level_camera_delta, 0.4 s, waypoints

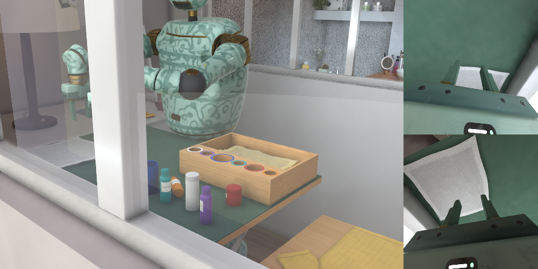R -434 388 1466, 1 100 0, 73 -1 68, 46. L -306 389 1328, 1 100 1, -74 1 -67, 46. Base. Camera 517, 0 30 95, 100 -1 0

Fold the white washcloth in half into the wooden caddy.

R389563513500491500500 L400563525500491501500 B500500500
